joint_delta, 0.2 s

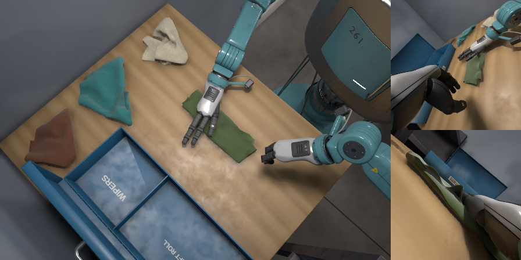R joints 12 27 -29 102 16 -29 12, 516 -134 811, 41 21 -89, 80 38 46, 30, tips 56 104 74, 27 143 97, 4 154 102. L joints 76 43 -82 128 45 -71 53, 427 83 954, 1 0 -100, -83 55 0, 31, tips 15 -24 124, 21 -70 125, 4 -70 125. Torso joints 317. Base. Camera 713 105 1773, -17 -24 -96, -82 57 1

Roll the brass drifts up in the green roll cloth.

R518493493477504505496501t500500501i500500500m500500500 L500500500500500500500501i500500500m500500500 B500500500
